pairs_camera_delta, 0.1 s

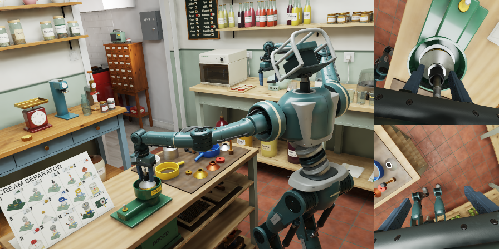R 498 -261 1924, 10 93 35, 87 -25 43, 110. L -190 249 1478, 10 93 35, -87 -8 48, 50. Base. Camera 870, -10 -93 -35

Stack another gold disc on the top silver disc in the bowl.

R: position x=+0 y=+0 z=+0 | L: position x=+1 y=-18 z=-4 rotation rx=+0.0 ry=+0.0 rz=+0.0 | base forward=+0 left=+0 turn_left=+0.0
